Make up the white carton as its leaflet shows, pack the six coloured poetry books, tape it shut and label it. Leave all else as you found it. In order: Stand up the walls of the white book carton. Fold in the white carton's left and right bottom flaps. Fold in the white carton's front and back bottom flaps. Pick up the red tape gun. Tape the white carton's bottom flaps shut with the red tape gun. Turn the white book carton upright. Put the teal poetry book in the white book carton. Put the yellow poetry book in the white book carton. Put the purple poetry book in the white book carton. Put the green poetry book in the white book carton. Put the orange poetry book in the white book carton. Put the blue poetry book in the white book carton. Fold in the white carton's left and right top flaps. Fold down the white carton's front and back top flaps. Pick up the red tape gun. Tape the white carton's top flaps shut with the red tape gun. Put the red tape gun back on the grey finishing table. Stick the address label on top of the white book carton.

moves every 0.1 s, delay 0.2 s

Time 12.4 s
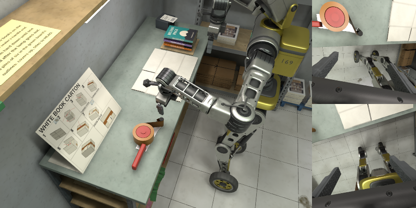C549 R568684505500600500539500592110e582638575 L512710436508594533552468579110e568667379

L492533542507518502500e475525523
L493530546505519504500e474521526
L495526548504521506500e473516529
L496522548502522507500e473510531
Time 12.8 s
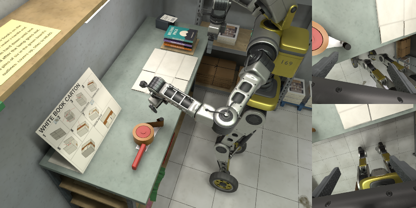C549 R568684505500600500539500592110e583639575 L508726451516589542570460559110e558680387

L496519547500522507500e473506534
L496516545499522508500e474499534
L496513541498523510500e476495534
L496509536497522511500e479492532
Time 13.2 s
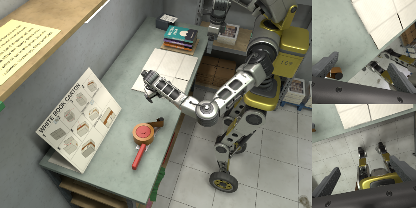C549 R568683505500600500539500592110e583639575 L506737476522590537590467527110e543685406

L495507531496520510500e481488531
L493504527495519510500e484487530
L492502522495518510500e487486527
L492500518495516510500e490486523
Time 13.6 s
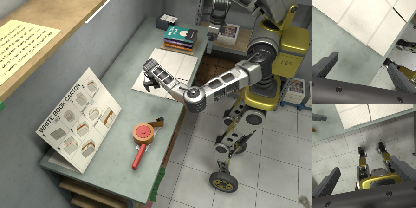C549 R568684505500600500539500592110e583639575 L504741491518595526598482496110e535681420

L491499514495513509500e492488521
L492498511495511508500e494487517
L493498508496509506500e495490515
L494498505497506505500e497493510
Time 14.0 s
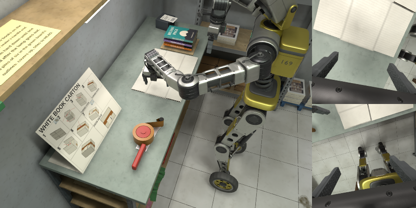C549 R568684505500600500539500592110e582639575 L500741499509599515596495474110e531675430

L496499503498504503500e498495507
L499499502499502502500
hold
L500500499
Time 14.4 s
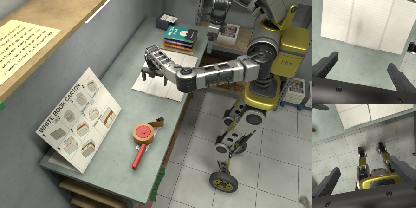C549 R568684505500600500539500592110e582638575 L498740500504599510594499466110e530672433

hold
hold
R503494516487509493500
R506488532475519485500
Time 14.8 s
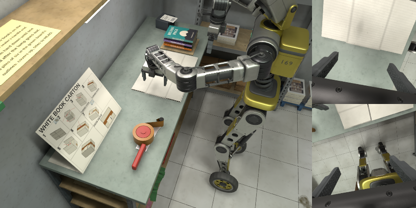C549 R568684505500600500539500592110e582639575 L498740501503599510594500465110e530672433

R507489544471523483500
R508492546472524483500
R510496547474526483500
R510500548476528483496
